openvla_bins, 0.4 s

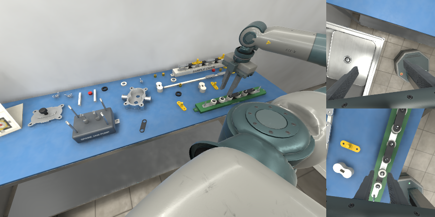R 317 -94 660, 1 65 76, 47 67 -57, 37. L -619 237 88, 0 65 76, 72 -53 45, 128. Base. Head -44 49. Camera 530, 0 -65 -76

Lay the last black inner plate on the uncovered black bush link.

39 147 113 127 95 90 73 128 128 128 128 128 128 255 128 128 128 128 128
